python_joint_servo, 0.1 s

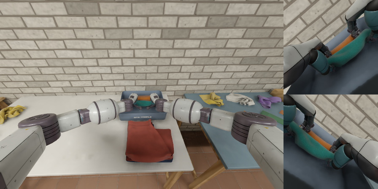R joints 81 34 -90 82 2 -43 83, 899 -105 841, 43 0 -90, 89 14 42, 27, tips 22 34 153, 30 81 155, 6 82 154. L joints 79 30 -87 81 2 -45 79, 899 66 840, 42 -1 -91, -90 15 -42, 27, tips 22 -35 153, 30 -83 154, 6 -82 154. Torso joints 516. Base. Head 0 38. Camera 175 0 1502, 79 0 -62, 0 -100 0
right.servo_j([1.415, 0.589, -1.574, 1.428, 0.029, -0.753, 1.446])
right.gripper.move(0.027)
right.move_thumb(0.022, 0.034, 0.153)
right.move_index(0.030, 0.081, 0.155)
right.move_middle(0.006, 0.082, 0.154)
left.servo_j([1.378, 0.531, -1.514, 1.409, 0.036, -0.782, 1.383])
left.gripper.move(0.027)
left.move_thumb(0.022, -0.035, 0.153)
left.move_index(0.030, -0.083, 0.154)
left.move_middle(0.006, -0.082, 0.154)
torso.move(0.516)
base.move(0.000, 0.000, 0.000)
head.move(-0.001, 0.663)

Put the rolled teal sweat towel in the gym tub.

right.servo_j([1.427, 0.575, -1.580, 1.394, 0.076, -0.734, 1.420])
right.gripper.move(0.025)
right.move_thumb(0.021, 0.035, 0.153)
right.move_index(0.030, 0.079, 0.154)
right.move_middle(0.006, 0.081, 0.154)
left.servo_j([1.388, 0.518, -1.516, 1.377, 0.073, -0.763, 1.364])
left.gripper.move(0.025)
left.move_thumb(0.022, -0.036, 0.153)
left.move_middle(0.006, -0.081, 0.154)
